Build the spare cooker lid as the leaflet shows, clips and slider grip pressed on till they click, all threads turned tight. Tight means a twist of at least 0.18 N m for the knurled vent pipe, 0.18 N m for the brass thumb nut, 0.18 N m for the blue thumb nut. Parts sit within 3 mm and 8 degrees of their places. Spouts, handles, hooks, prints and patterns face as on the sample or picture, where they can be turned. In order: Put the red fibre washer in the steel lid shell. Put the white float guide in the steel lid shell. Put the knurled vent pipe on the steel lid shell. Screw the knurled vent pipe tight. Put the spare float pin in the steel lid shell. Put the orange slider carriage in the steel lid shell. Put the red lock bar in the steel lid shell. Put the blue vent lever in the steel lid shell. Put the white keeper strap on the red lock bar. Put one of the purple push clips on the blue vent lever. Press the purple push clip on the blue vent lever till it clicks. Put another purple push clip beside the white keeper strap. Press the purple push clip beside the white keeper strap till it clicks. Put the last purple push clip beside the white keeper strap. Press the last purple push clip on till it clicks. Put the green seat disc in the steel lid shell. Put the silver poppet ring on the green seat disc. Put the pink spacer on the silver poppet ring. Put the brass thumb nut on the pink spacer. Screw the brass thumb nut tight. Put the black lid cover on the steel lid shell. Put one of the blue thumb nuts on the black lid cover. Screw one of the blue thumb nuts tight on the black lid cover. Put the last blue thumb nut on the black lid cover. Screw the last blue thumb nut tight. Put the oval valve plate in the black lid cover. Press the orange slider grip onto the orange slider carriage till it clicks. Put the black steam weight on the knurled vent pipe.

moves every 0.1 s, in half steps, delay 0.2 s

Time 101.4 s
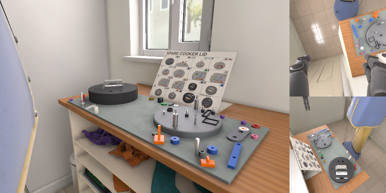C516 R606487331499600500456500590152t500408677i515590678m485590678e579373227

R496498501
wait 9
B499502500
B497508500
R496496501 B495517500
B492525500
B489533501
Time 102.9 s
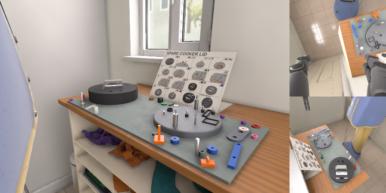C516 R606487332499600500456499590152t500408677i515590678m485590678e577373228

B486540501
B484547501
B482553501
B481558501
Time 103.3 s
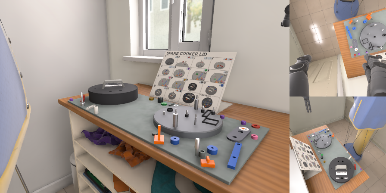C516 R595487343499600500456500590152t500408677i515590678m485590678e567373239

B479561501
B478564501
B478566501
B478567501
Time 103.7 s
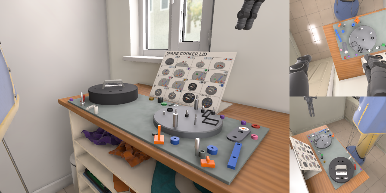C516 R577487362499600500455500590152t500408677i515590678m485590678e549373258

B478566501
B478565501
B479562501
B480558501
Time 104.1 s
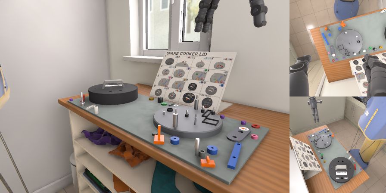C516 R555487384499600500455500589152t500408677i515590678m485590678e528373279

B482553501
B484548501
B486541501
B488534501
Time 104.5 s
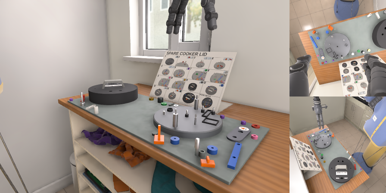C516 R536486403499600500455500589152t500408677i515590678m485590678e509373298

B491527500
B494519500
B497509500
hold
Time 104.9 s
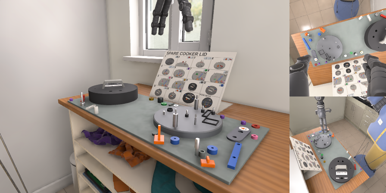C516 R524487415499600500455500589152t500408677i515590678m485590678e498373310

hold
hold
hold
hold
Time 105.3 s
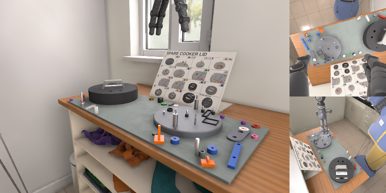C516 R523487416499600500455500589152t500408677i515590678m485590678e496373312

R507514499500508500500t500508500i500492500m500492500
R523536492500516500500t500512500i500488500m500488500
R539562485500524500500t500511500i500489500m500489500
R549580484500530500500t500509499i500490499m500490499e538554500
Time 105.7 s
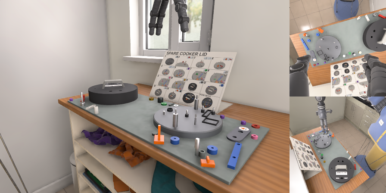C516 R523488416499600500457500590152t500410677i515589678m485589678e497374312

R558594483501538499500t500507500i500489500m500489500e541562500
R561600483500542497500t500506500i500489500m500489500e542570501
R559598480500540497500t500506500i500488500m500488500e541574500
R551588484500536497500t500507500i500489500m500489500e535568500
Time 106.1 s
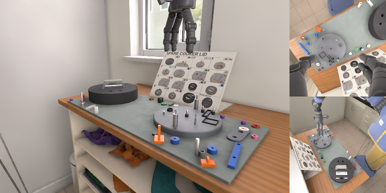C516 R534505413499600500478500597127t500424677i515573678m485573678e504385312

R541568488500530497500t500507500i500489500m500489500
R530548491500520497500t500508500i500489500m500488500e526554495
R514524495501510499500t500508500i500488500m500488500
R501506499501504499500t500509499i500488497m500488497
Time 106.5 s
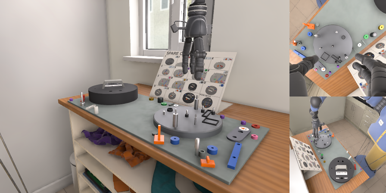C516 R546524409499600499505501600106t500431677i515560678m485560678e511398313

Rt500509500i500488492m500488491
Rt500509500i500488486m500488486
Rt500509500i500488485m500488485
Rt500510496i500489489m500489490
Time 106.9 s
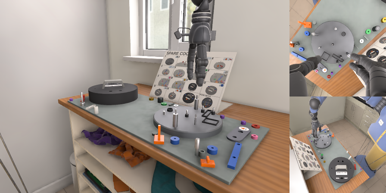C516 R548528408500600500510500600081t500442677i515545675m485544675e513403311

Rt500512490i500490495m500491495
R494494503t500512486i500498499m500498499
R494494503t500513486i500496500m500496500
Rt500510491m500498500
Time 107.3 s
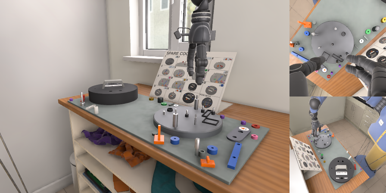C516 R548528408500600500510500600054t500454673i515531660m485530661e513402311

Rt500508495
Rt500503500i500499499m500498499
Rt500501502i500494498m500494498
Rt500499500i500500499m500499500
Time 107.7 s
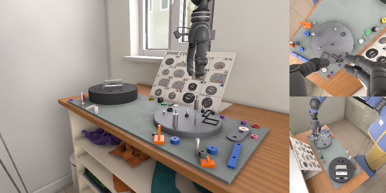C516 R548527408500600500510500600037t500468659i515527660m485527660e513402311

R501500499t500503499i500500501
R516508493500504500500i500502501
R536520488500508500500
R559534480501512499500
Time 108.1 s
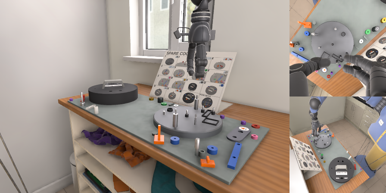C516 R548528408500600500510500600033t500469659i515525659m485525660e513402311

R576546475501514499500e524564494
R591554469501516499500e527576494
R600560463501518499500
R604562462501520499500
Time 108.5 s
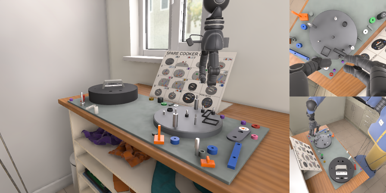C516 R560535404500600501518500598032t500472659i515526660m485526660e516410310

R601560465502520496500
R591554469502518496500e519572518
R576546472502516496500e518572516
R552540479500512497500
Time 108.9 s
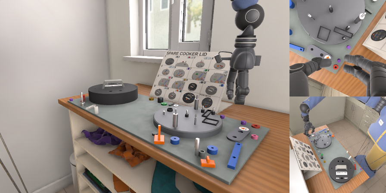C516 R583549396499600502531499595032t500472659i515526660m485526660e521424312

R530528488500506497500
R513512496
hold
hold
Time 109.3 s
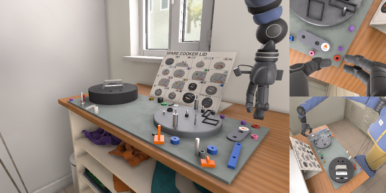C516 R596558391500600502539498592032t500472659i515526660m485526660e523434315

R497496500
R497500500
R497510500
R497522500
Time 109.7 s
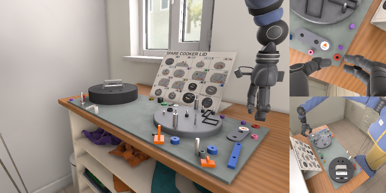C516 R596559391501600502540498592032t500472659i515526660m485526660e523435314

R497530500501502499500
R497530500
R499522499
R497512500
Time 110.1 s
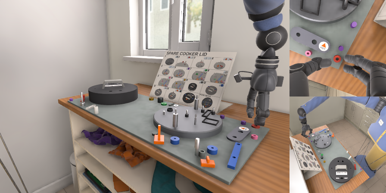C516 R596564391501600503540497592032t500472659i515526660m485526660e524438314

R496504501
hold
hold
hold
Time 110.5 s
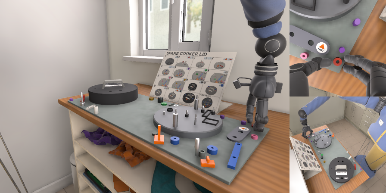C516 R596568391501600503540497591032t500472659i515526660m485526660e524440314

Rt500501500i500499500m500499500
Rt500505500i500495500m500495500
hold
Rt500505500i500495500m500495500
Rt500503500i500495500m500495500
Rt500503500i500495500m500495500
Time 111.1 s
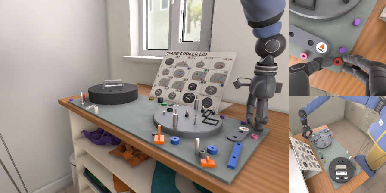C516 R596568391501600503540497591023t500476659i515522660m485522660e524440314

Rt500503500i500495500m500495500
Rt500503500i500495500m500495500
Rt500504500i500495500m500495500
Rt500501500i500495500m500498500
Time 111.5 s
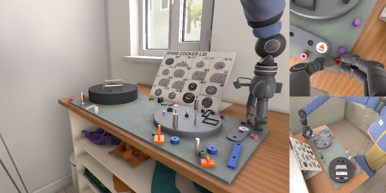C516 R596568391501600503540497591015t500480659i515517660m485517660e524440314

R497498500t500501499i500499499m500499499
Rt500503497i500499498m500498498
R497500500
Rt500504498i500498499m500496498
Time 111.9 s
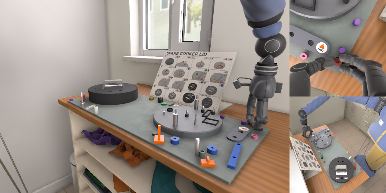C516 R596568391501600503540497591012t500480659i515514660m485515661e524440314

R499500501i500497499
hold
R496498501t500503499
hold
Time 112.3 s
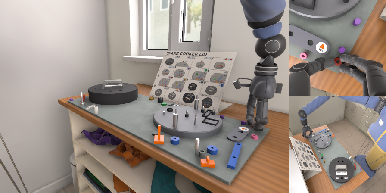C516 R597568391501600503540497591012t500481658i515515660m485515660e524441314

hold
R497494500
R496484501
R493472501500498500500
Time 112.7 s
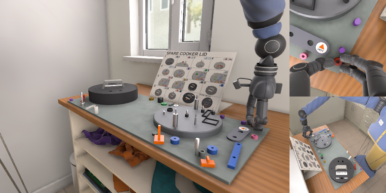C516 R596568391501600503540497591012t500481658i515515660m485515660e524441314

R477456505500494500500
R456446509500490500500
R423452515500482500500
R398466520499476501500e492468477
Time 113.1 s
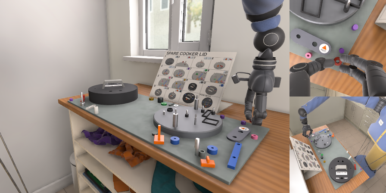C516 R594562391501600503537497593012t500480659i515515660m485514660e524438312

R383476522499472501500
R379480526499472501500
R378486525499472501500e495486483
R378484525499472501500e495482489
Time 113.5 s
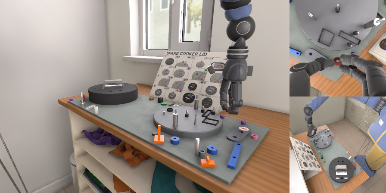C516 R572555396501600503520497598012t500480659i515515660m485514660e521430305

R376484524500472503500e495482491
R376484524500470503500e496486498
R378486525500472503500e498490504
R386490525500474503500e500492511
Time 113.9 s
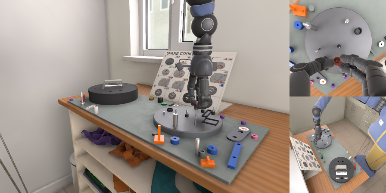C516 R546552401501600503499497600012t500480659i515515660m485514660e520425301

R405502521500478503500
R423516515500482503500
R453526509
R480530505500496500500
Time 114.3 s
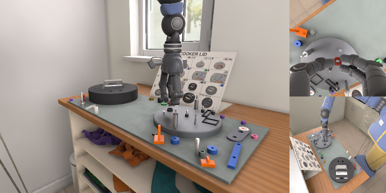C516 R524551405500600503481497598012t500480659i515515660m485514660e519422303

R493522501
R496510501
R496502501
hold
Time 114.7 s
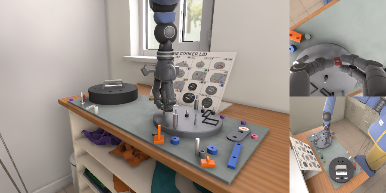C516 R520557406500600503478497598012t500480659i515515660m485514660e520426305

R499498501
hold
hold
hold
R496500501
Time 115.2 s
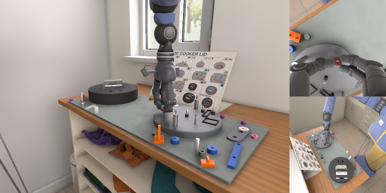C516 R520558406500600503478497598012t500480659i515515660m485514660e521426306

R496502501
R497502500
R499502501
R499502501
R499502501
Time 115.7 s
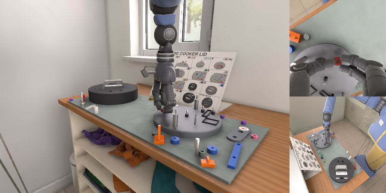C516 R520558406500600503478497598012t500480659i515515660m485514660e521427306

R499502501e500498503
R499504501e501504501
R496506501e503510500
R496508498e501508501
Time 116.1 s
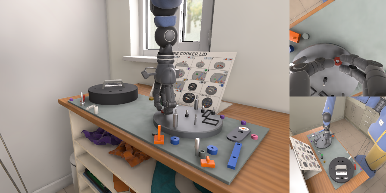C516 R520560406500600503478497598012t500480659i515515660m485514660e521427306

R497508500e501508501
R499506501
R497504503
R497500500500500500500
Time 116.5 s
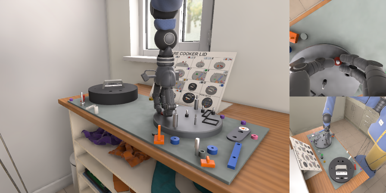C516 R520562406500600503478497598012t500480659i515515660m485514660e521428307

R497496500
hold
hold
hold
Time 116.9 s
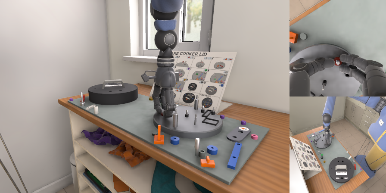C516 R520562406500600503478497598012t500480659i515515660m485514660e521428307

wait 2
Rm500498500
Rt500501500i500499500m500499500
Rt500499500i500501500m500501500
Rt500498500i500502500m500502500
Rt500496500i500504500m500504500
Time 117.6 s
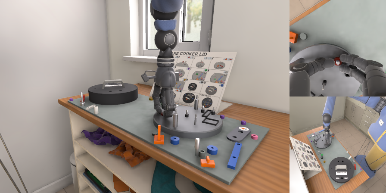C516 R520562406500600503478497598012t500480659i515515660m485514661e521428307

Rt500496500i500507500m500507500
hold
Rt500499500
hold
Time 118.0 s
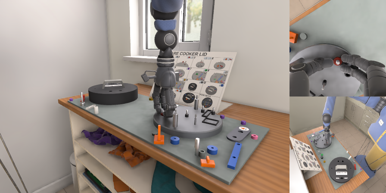C516 R520562406500600503478497598020t500476659i515519660m485519660e521428307

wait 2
Rt500501500
R497494500
R497480500
R497460503
R497436503
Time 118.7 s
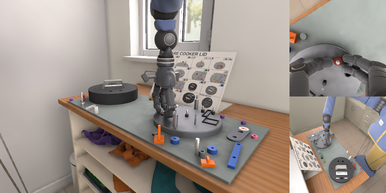C516 R520562406500600503478497598023t500476659i515522660m485522660e521428307

R496420501e488460487
R497418500e486458488
R497432500e488464490
R497460500
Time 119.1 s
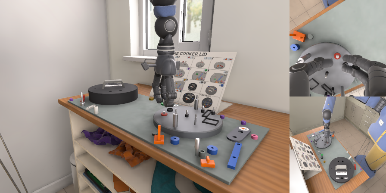C516 R520550406500600503478497598023t500477659i515522660m485522660e519422304

R499484501
hold
hold
hold
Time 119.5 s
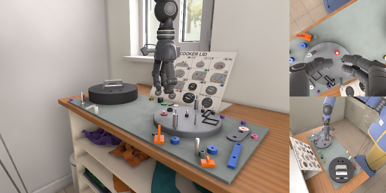C516 R520541406500600503478497598023t500477659i515522660m485522660e517416303

hold
hold
R496496498
hold
hold
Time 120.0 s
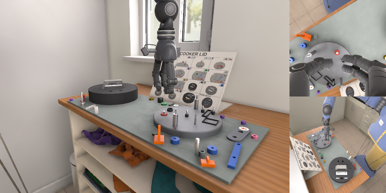C516 R520541406500600503478497598023t500477659i515522660m485522660e517416303

hold
Rt500498501i500501501m500502501
Rt500487511i500513510m500513510
Rt500466519i500537519m500537519
Rt500449518i500557517m500557517
Rt500446508i500554508m500554508
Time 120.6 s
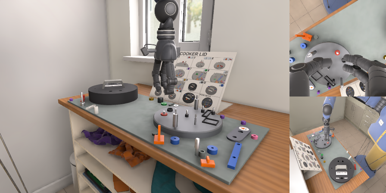C516 R520541406500600503478497598036t500470665i515528666m485529666e517416302

Rt500463500
Rt500480496i500516497m500516497
hold
hold
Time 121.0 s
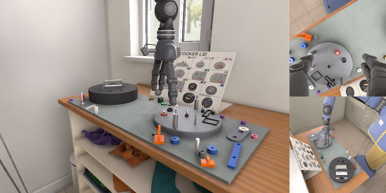C516 R520541406500600503478497598152t500412678i515587679m485587679e517416302

R483500505t500506500i500494500m500494500
R467502509t500513500i500488500m500488500
R453504514t500513500i500488500
R444504517t500510499i500490499m500490499
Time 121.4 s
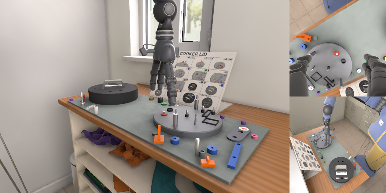C516 R518541407500600503478497598152t500412677i515586679m485587679e517416303

R433508519t500506500i500489500m500489500
R423510521501500501500t500506500i500489500m500489500e505506526
R419510522t500506500i500488500m500488500e505504531
R417508523t500506500i500489500m500489500e505506537
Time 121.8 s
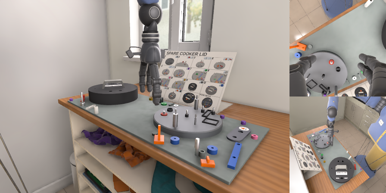C516 R505543410500600503478497598124t500425677i515572678m485572678e518417308

R416510525t500507500i500489500m500489500e506510541
R417510523501500501500t500508500i500488500m500488500e505510543
R422510522t500508500i500488500m500488500e505510543
R422510522t500509500i500488500m500488500e503510547
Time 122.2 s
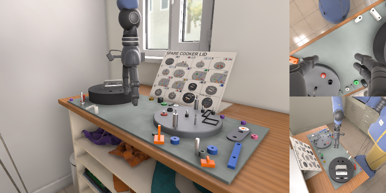C516 R488546415500600503478497598104t500433677i515558678m485559678e519417317

R422510522t500509500i500488500m500488500e503512550
R424508522501500501500t500509500i500488500m500488500e500512550
R430508519t500509500i500488500m500488500e500510547
R436508517t500510500i500488500m500488500e499510545
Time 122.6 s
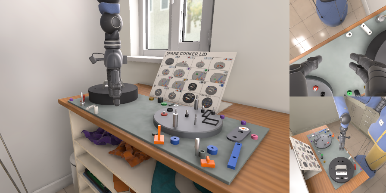C516 R471548420499600504479496598079t500443677i515544678m485545678e519418329

R446508516t500512500i500488500m500488500e499510540
R452508513t500512500i500488500m500487500
R460506510t500512500i500489500m500489500
R467508509t500512500i500494500m500494500
